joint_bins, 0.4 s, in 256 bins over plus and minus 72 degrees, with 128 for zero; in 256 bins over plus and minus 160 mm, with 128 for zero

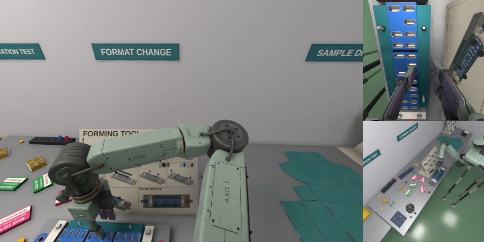R joints 14 105 -78 131 -71 89 22, 430 283 63, 0 0 -100, 99 11 0, 34. Torso joints 604. Base. Camera 246 15 540, 86 14 -49, 16 -99 0

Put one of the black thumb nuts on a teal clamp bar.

121 132 135 120 135 133 120 82 128 128 128 128
